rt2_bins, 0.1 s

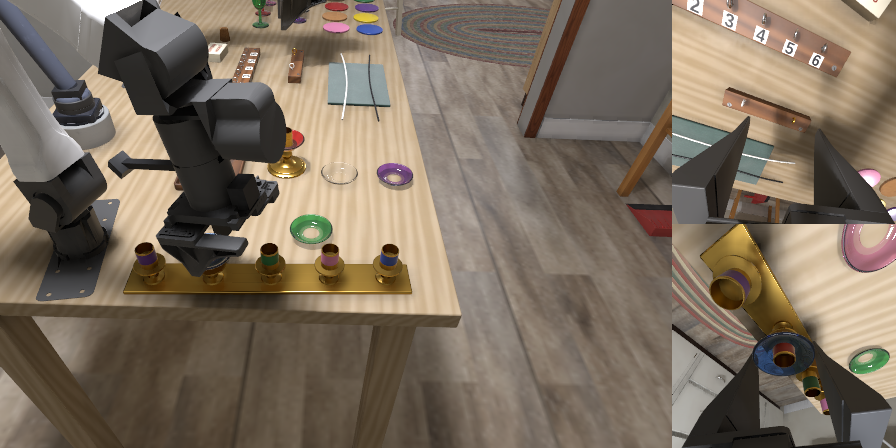R 246 -391 57, 17 -8 -98, 43 90 0, 64. L 397 296 113, -2 1 -100, -1 100 1, 75. Camera 325 -802 471, 15 72 -68, 99 -17 4

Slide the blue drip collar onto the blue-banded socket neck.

0 128 128 134 128 128 128 51 128 128 128 128 128 128 0
